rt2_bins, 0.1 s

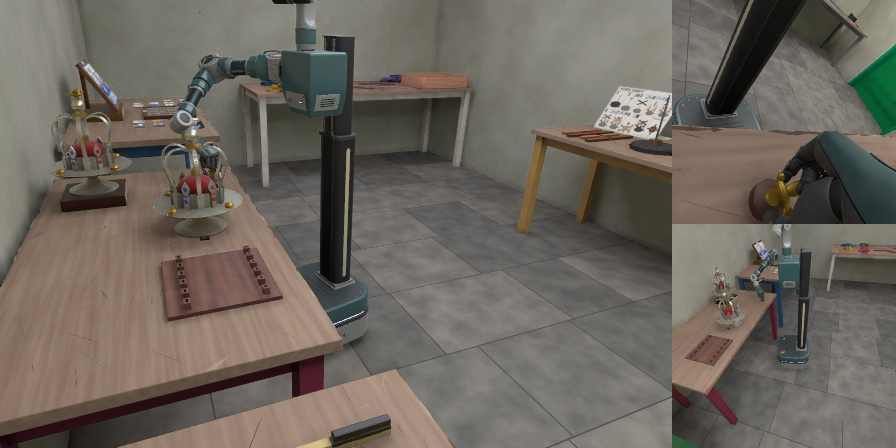R 357 -222 763, 0 1 -100, -61 79 1, 19, tips 15 23 124, 15 70 125, 6 44 74, -10 40 66, -21 39 60. Base. Camera 950 1458 1308, -53 -74 -40, -82 57 3

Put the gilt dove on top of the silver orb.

0 128 128 127 128 128 128 215 128 131 128 128 125 128 128 128 128 128 128 128 128 128 128 128 128 128
